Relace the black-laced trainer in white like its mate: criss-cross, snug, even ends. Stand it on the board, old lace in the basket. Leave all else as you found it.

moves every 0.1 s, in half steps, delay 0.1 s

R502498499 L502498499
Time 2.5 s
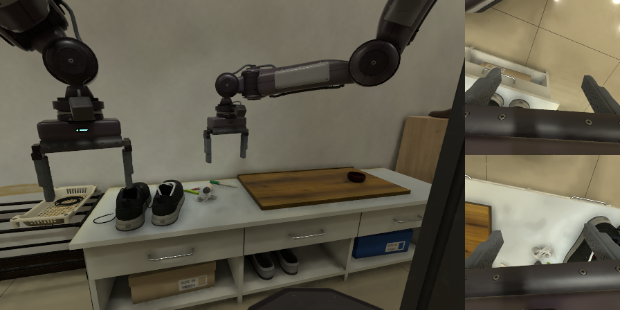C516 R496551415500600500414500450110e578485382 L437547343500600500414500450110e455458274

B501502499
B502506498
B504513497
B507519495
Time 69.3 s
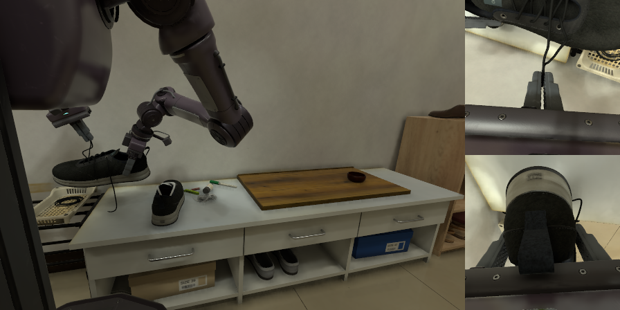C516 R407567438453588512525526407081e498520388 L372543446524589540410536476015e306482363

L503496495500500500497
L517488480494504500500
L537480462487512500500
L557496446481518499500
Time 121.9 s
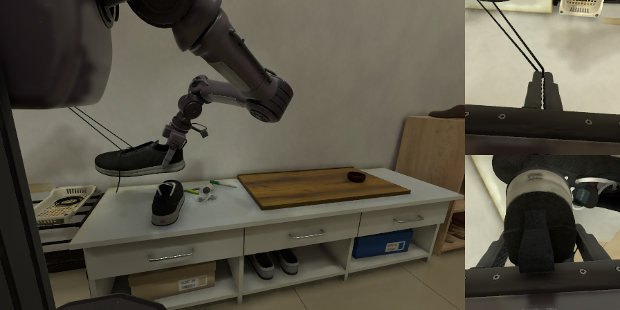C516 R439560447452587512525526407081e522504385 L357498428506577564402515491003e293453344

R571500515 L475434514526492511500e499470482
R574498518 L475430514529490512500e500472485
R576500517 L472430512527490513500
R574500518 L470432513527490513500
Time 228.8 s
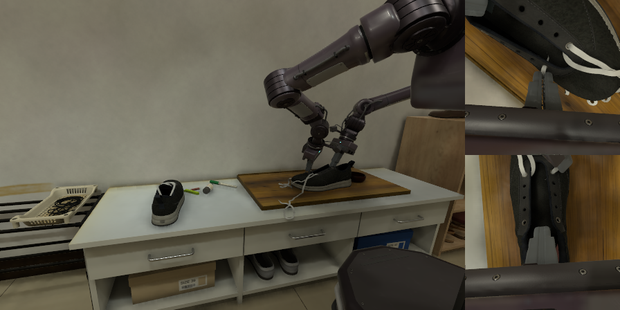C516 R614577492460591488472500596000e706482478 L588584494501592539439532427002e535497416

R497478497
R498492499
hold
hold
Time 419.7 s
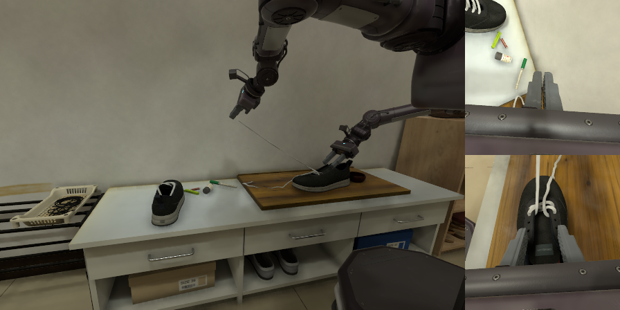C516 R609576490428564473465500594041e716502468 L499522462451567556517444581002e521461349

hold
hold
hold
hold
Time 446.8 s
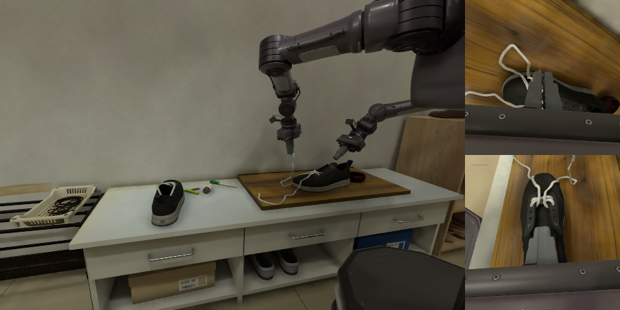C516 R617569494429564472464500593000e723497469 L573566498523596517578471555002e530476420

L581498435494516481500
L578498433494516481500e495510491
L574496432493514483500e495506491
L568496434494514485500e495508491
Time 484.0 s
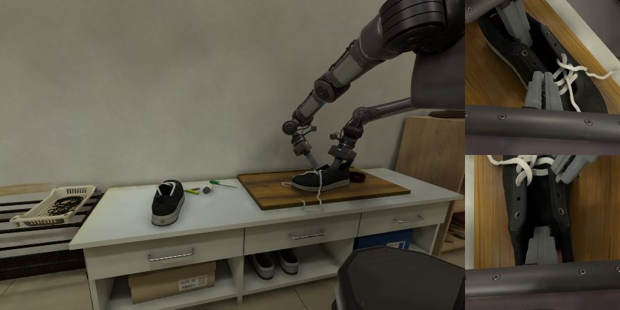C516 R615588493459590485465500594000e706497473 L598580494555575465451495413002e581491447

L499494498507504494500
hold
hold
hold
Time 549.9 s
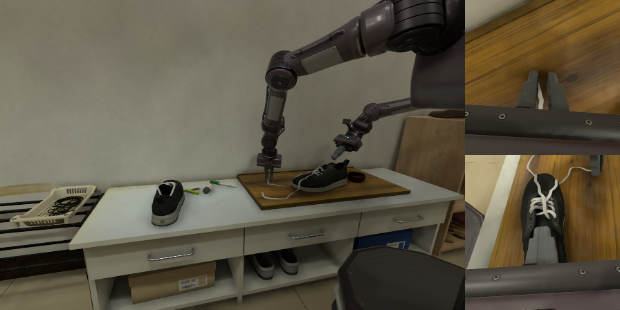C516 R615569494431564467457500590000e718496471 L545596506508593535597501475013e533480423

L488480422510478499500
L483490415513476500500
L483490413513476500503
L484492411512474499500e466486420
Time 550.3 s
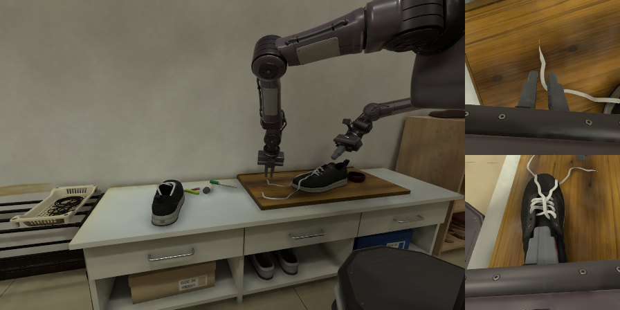C516 R615569494431564467457500590000e718496471 L542592489502590543600502492013e521477404

L485490413514474498500
L485488415513476500500
L483490413513476500500
L483490413513476500500
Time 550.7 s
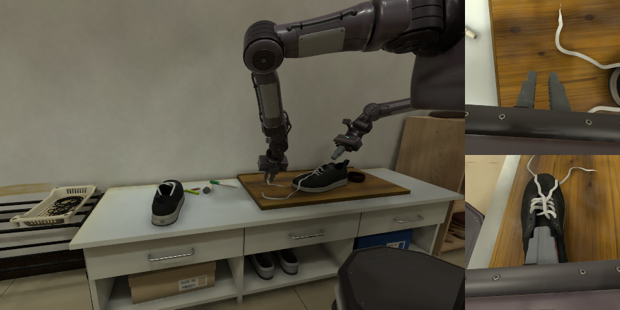C516 R615569494431564467457500590000e718496471 L538589470493586551599501512016e516474385

L485492419513476500500
L492494452508486500500
L497498484
L500498500
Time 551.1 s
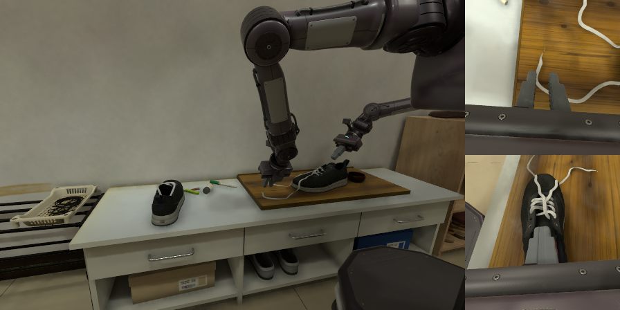C516 R615569493431564467457500590000e718496471 L535588456486582556597500525016e516473375

hold
hold
hold
L504498499
hold
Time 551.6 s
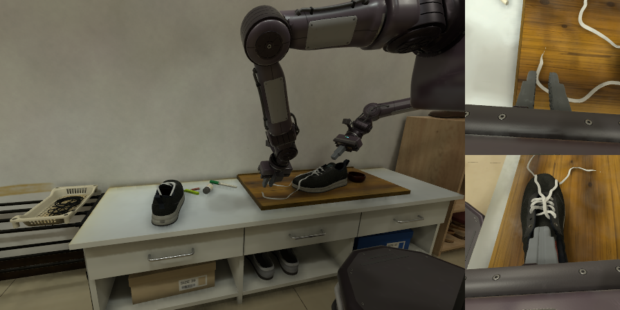C516 R615569494431564467457500590000e718496471 L535588456486582556597500525016e516473375

hold
hold
L496516516509514502500e503518510
L491536532520526503500e505532524
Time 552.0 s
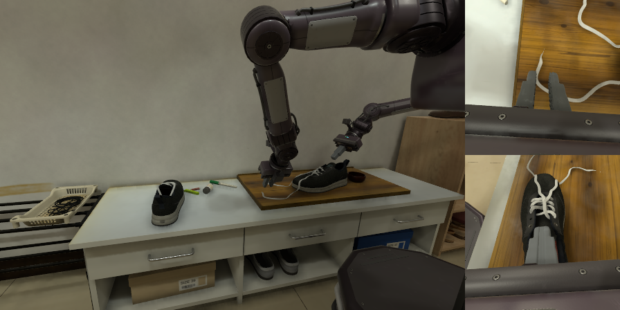C516 R615569494431564467457500590000e718496471 L535589458488580558598500521016e516474376

L487544535522530504500e508542535
L489540534522530504500
L495530520515518502500
L500518506506506500497
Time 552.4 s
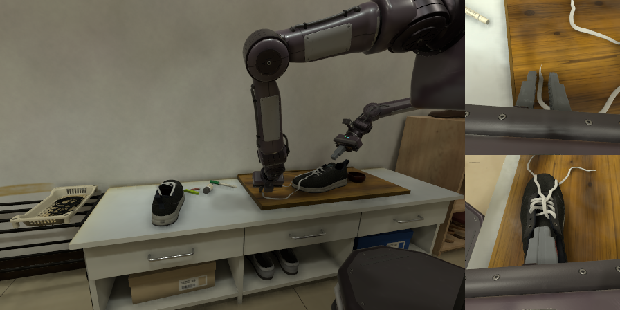C516 R615569494431564467457500590000e717496471 L533599465499571571600500502016e518483382

L500508500500500500496
L499502498
hold
L501502498500500500497
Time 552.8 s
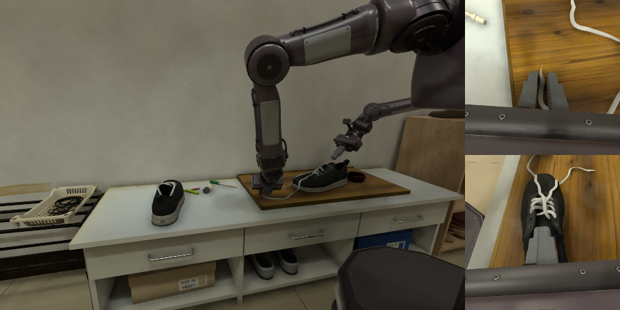C516 R615569494431564467457500590000e717496471 L533600465499571571600500502012e518483383

hold
L503502497498500501497
hold
L503502497500502500497
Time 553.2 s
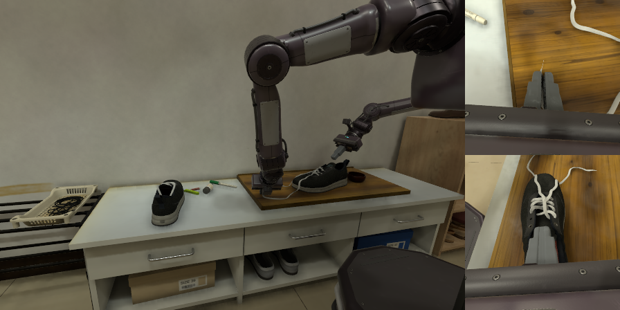C516 R615569494431564467457500590000e717496471 L533600465499571571600500502003e518483383

hold
L501502498498500501500
hold
hold
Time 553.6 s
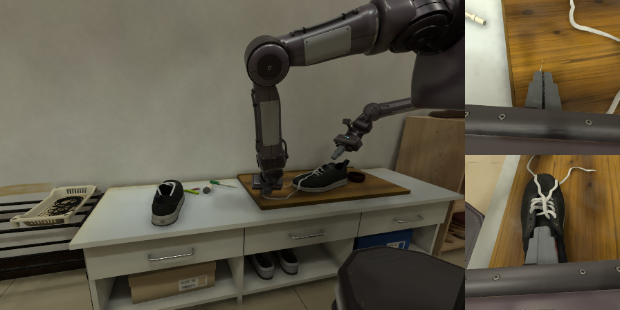C516 R615569494431564467457500590000e717496471 L533600465499570571600500501001e518484383

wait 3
L501476498
L503450497
L513440496497494497500
L528446490491490492500
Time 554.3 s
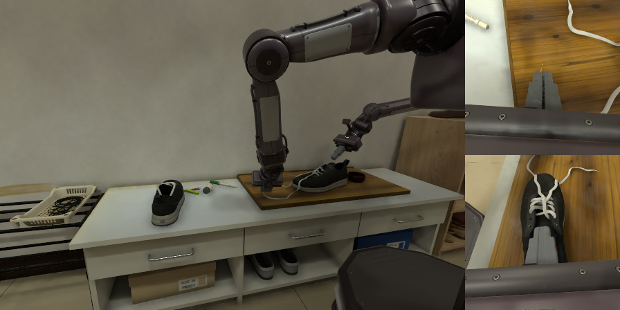C516 R615569494431564467457500590000e718496471 L533593464499571570600500502001e517478378

L552454478484480488500
L574462468476470482500
L585468463471466479500
L587466464471466479500
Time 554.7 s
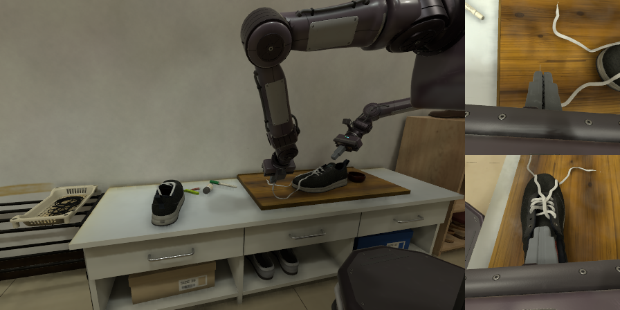C516 R615569494431564467457500590000e718496471 L546584459496581559597490520001e516473373

L589468468471466479500
L590468474473470479500e499504552
L592468488479488477500
R502498499 L592470502486510475500
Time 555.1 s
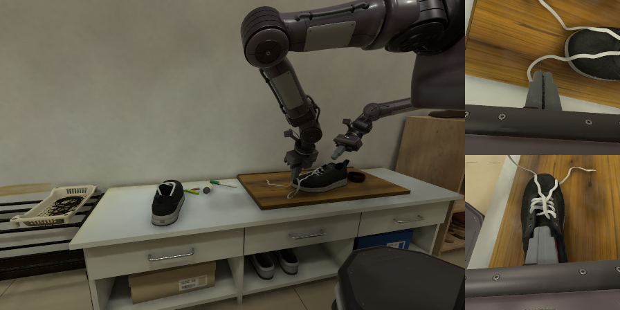C516 R615569494431564467457500590000e717496471 L566576453499591541588482544001e516474381

L597472517494526473500
L599470531497534470500
L593472541495528468500
L584474551491518469500e515506571
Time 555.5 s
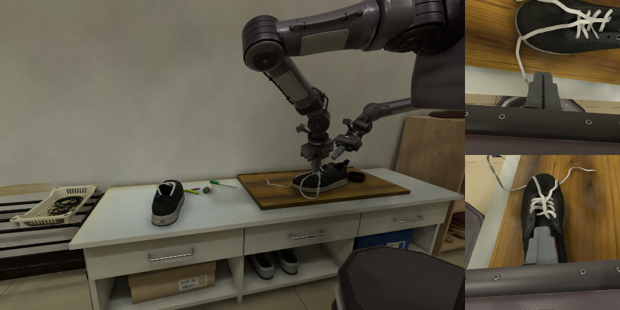C516 R615569494431564467457500590000e718496471 L587570457526591533589464528001e517476391

L574478560484504467500e521508577
L560482564476490469500e527514578
L545494555479488477500e528516567
L529508543487492485500e525516551
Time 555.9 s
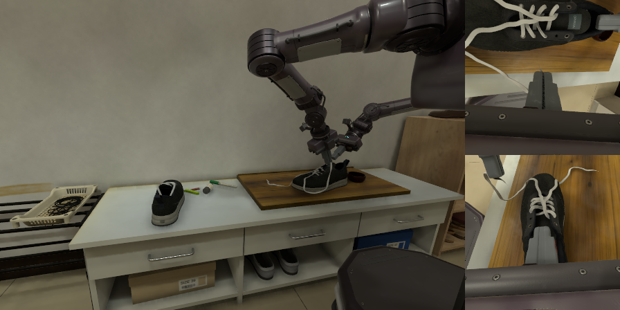C516 R615569494431564467457500590000e718496471 L602566471546586521579449534001e523478407

L515522531
L506528521
L503520512
L501506504500500500500
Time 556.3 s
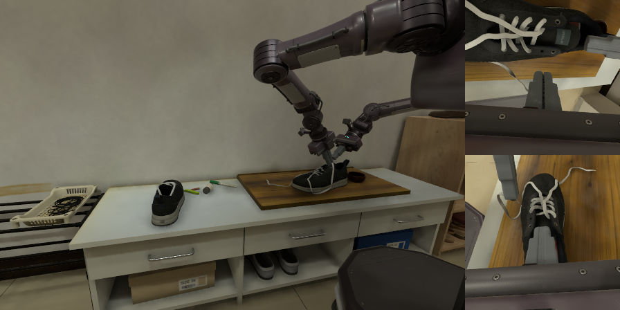C516 R615569494431564467457500590000e718496471 L605571477550585519576447538001e526481412

L500500500
hold
hold
hold
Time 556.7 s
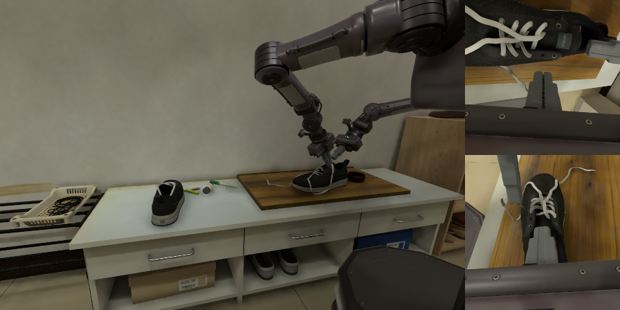C516 R615569494431564467457500590000e718496471 L605572478550585519576447538001e526481412

hold
L499498498
hold
hold
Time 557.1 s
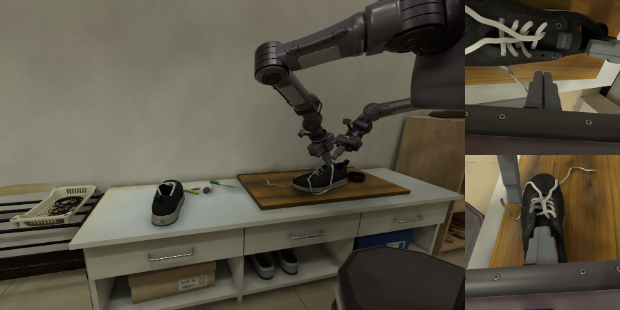C516 R615569494431564467457500590000e718496471 L605572477550585519576447538001e526481412

L510498505
L517500509
L514500506
L505500503
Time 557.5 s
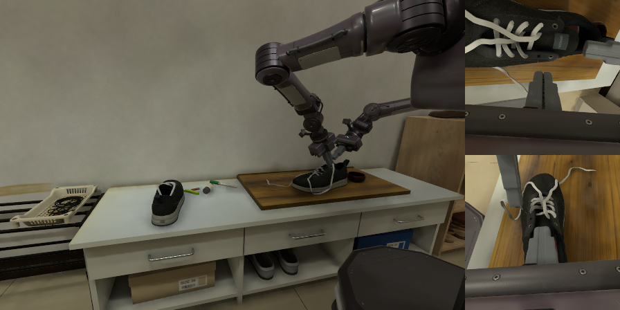C516 R615569494431564467457500590000e718496471 L607572479550585519576447538001e527482414

L501502504
L500508506
L500510506
L502508506
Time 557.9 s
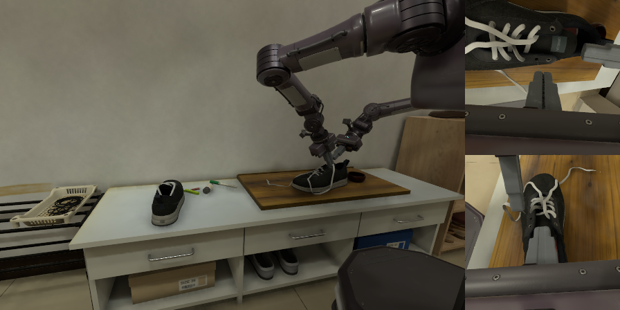C516 R615569494431564467457500590000e718496471 L607573480550585519576447538001e528482415

L501504504
hold
hold
R490512495509498483500
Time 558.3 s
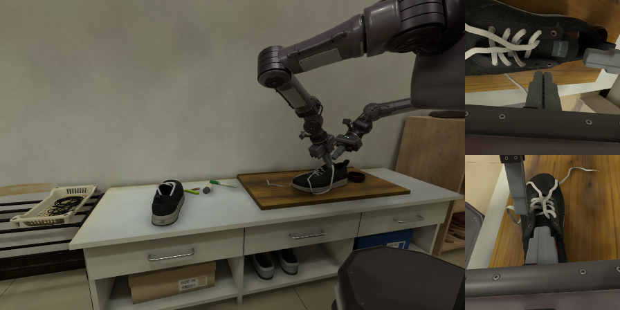C516 R615569494431564467457500590000e718496471 L607574481550585519576447538001e529483416

R483528491516498468500 L499500498502500499500
R483532491515500473500 L499502498515500500500
R494534495509500483500 L501506498527500498500
R504532499504500491500 L501506498530500497500
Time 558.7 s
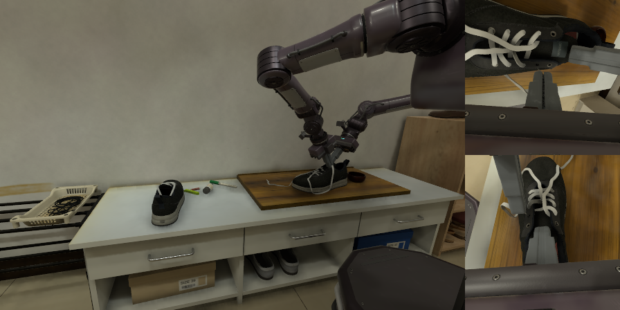C516 R612575492444578473457500590000e710495473 L607575481550583525576444534001e527484412

R509532502 L499504498531500499500
R507520502 L501504498532500501500
L501504498530498502500
L502504499530494502500
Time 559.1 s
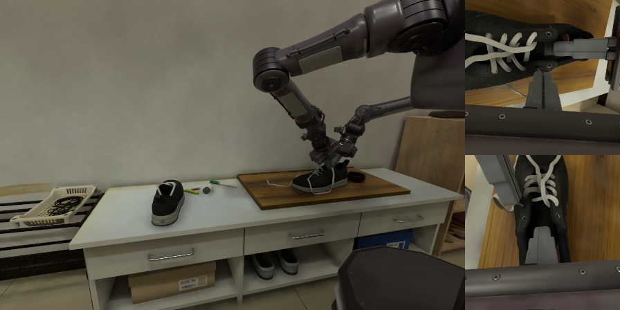C516 R613581493446580473457501590000e709496473 L607576480550575543575437520001e524487404

L502504499528492504500
L502504499528492504500
L502504501526492505500e506520492
R499492498501500502500 L502504499516494504500
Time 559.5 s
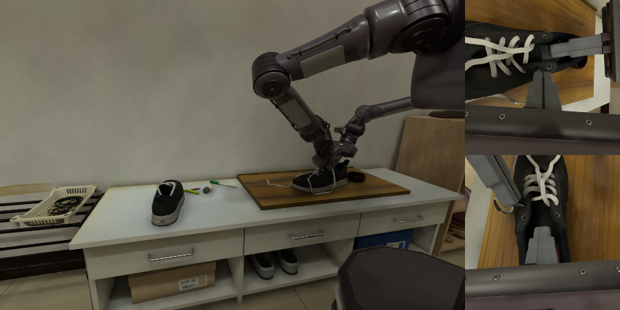C516 R613581493446580474457500590000e709496473 L608577481546565561576436510001e524492400

R497484497
R497482497499500502500 L500498500502500499500
R497480497499500504500
R497480497
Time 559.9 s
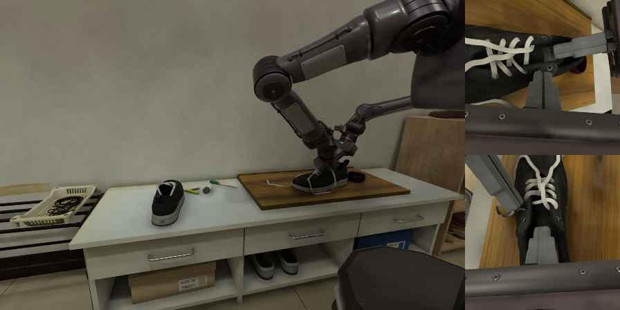C516 R612578493445579473457500590000e710495473 L608578481544562565577437508001e524492400

R497482497499500502500
hold
R499496498
hold
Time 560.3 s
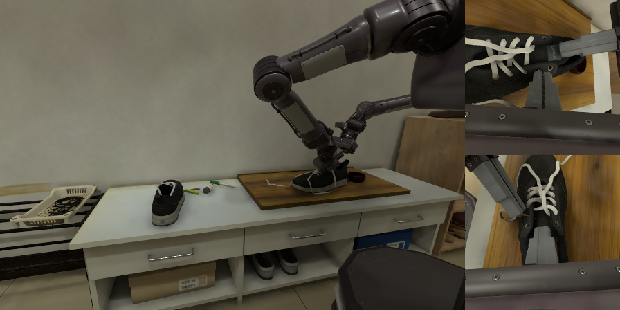C516 R612575492443578473457500590000e711495473 L608578481544562565577436509001e524492400

hold
L500498500491504496500
L500498500483506492500
L499498502481506491500
L499500502479508492500
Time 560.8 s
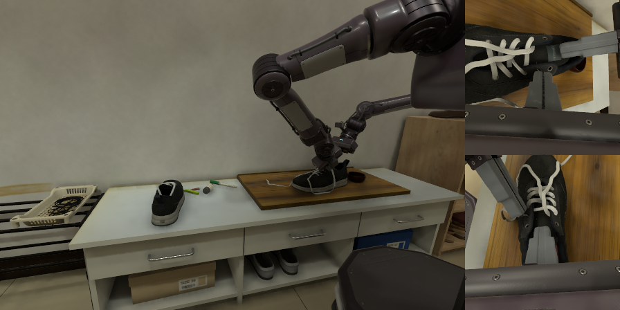C516 R612575492443578473457500590000e711495473 L607578481548565558575434512001e524490401

L499498504479504494500
L501498502479500494500
L501498502479496494500
L499500504479494494500
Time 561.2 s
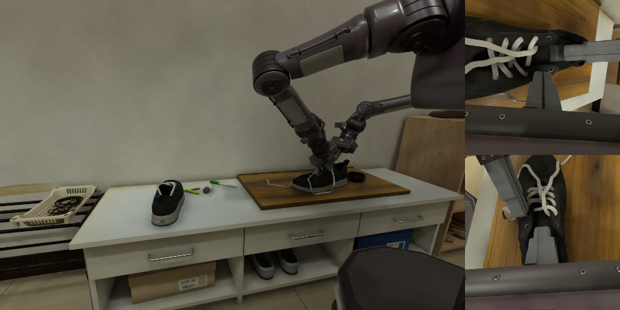C516 R612575492443578473457500590000e711495473 L607577482553571547571433521001e525488404

L499500504478490496500
L500500506479486498500
L499500504481484499500
L499502504485484500500
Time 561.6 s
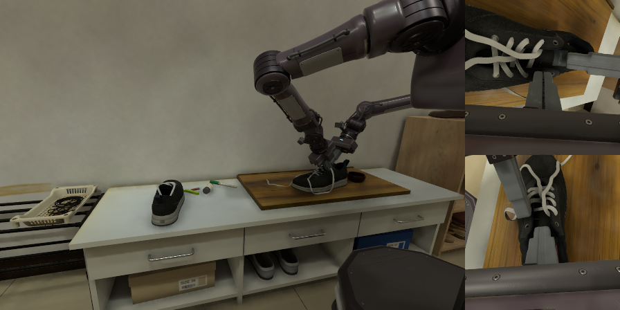C516 R612575492443578473457500590000e711495473 L607578483552576539566435538001e526488408

L501500502492490500500
L500500500
hold
hold
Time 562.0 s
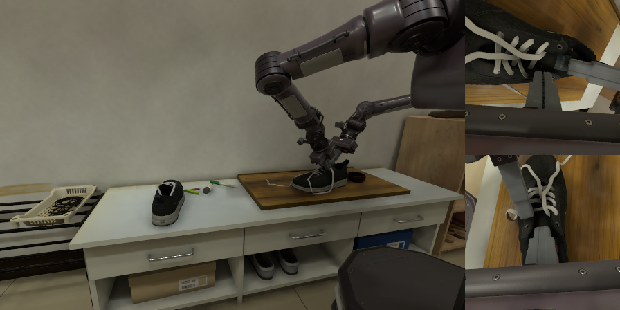C516 R612575492443578473457500590000e711495473 L607578484549578538564438545001e526488409

R487486491491500519500 L500500500500500500510
R476476488483500536540 L500500500500498500509
R485482492487500527500
hold
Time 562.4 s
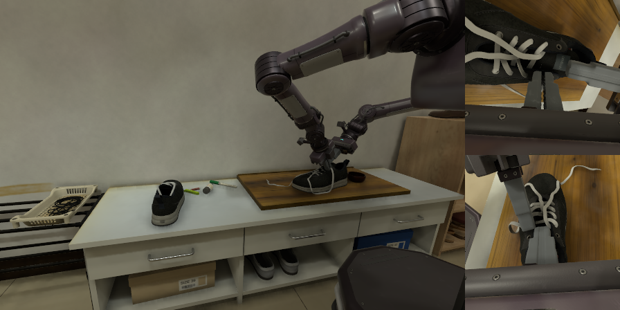C516 R609572491431565467457500590000e713498471 L607577484549578539563437546009e527488409

hold
hold
hold
hold
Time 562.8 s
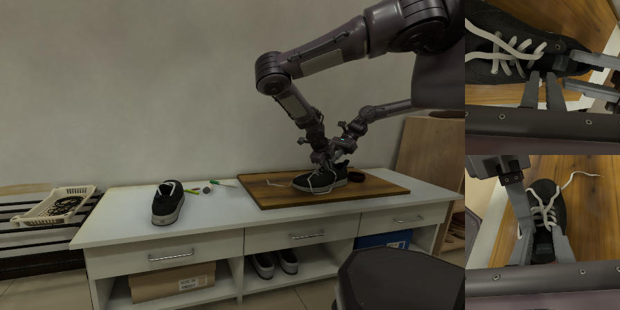C516 R608572491431564467456500590040e713498471 L607577484550578539563437546009e526488409

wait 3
L497502497
L492494494
R500500500 L489488491499502502505
R502506499 L494484495496506507500
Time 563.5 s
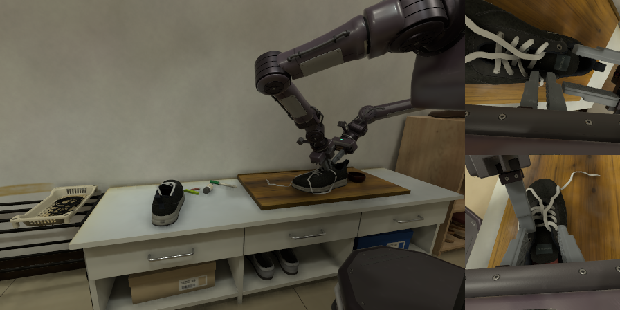C516 R608572491431564467456500590040e713498471 L606577483549578538563438546009e525487407

R501514498 L499488502490512515500
R501520498 L501494510485516521500e526478561
R502518499 L502496514483516526500
R502510499 L501498516483518528500
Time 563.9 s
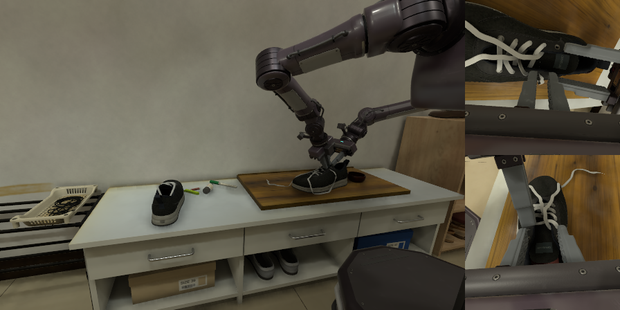C516 R608575491431564466456500590040e711499471 L605575484542587527575450544014e530482418

L500498515484516523500
L500500513490508515500
L502502506
hold
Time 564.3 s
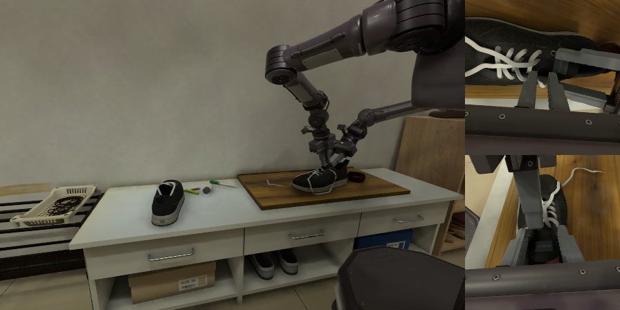C516 R608575491431564466456500590040e711499471 L605575487531594515585466541014e537480427

L499498498
hold
hold
hold
L499500498
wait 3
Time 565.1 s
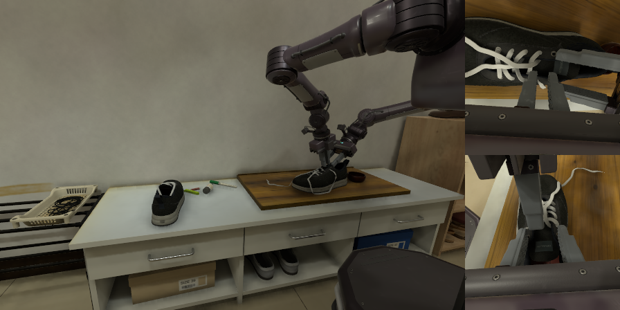C516 R608575491431564466456500590040e711499471 L605575487531594515585466541014e536480427

L507508510505498503497
L514518519507498504497
L513520515505498503500
L506514507
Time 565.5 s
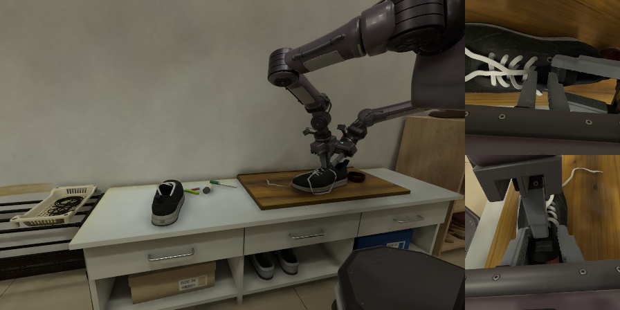C516 R608575491431564466456500590040e711499471 L607578490529594518585466541014e539482429

L498510501502500499497
L495506497502500499500
L490504495
L490502493
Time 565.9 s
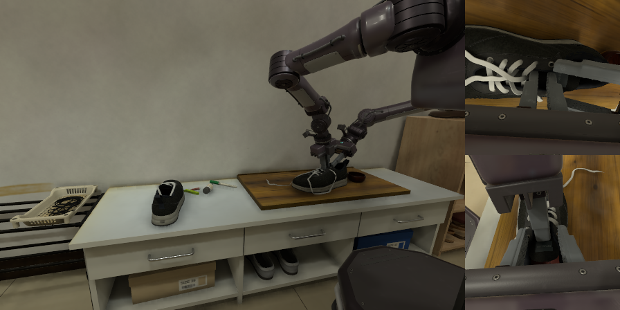C516 R608575491431564466456500590040e711499471 L606580490529594519585466541011e538483428

hold
hold
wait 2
L500502500
hold
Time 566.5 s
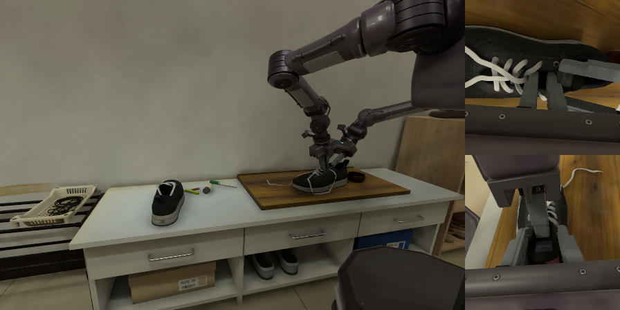C516 R608575491431564466456500590040e711499471 L605580489529594519585466541011e538483428

L504500501
L507498502
L509498504
L509496504
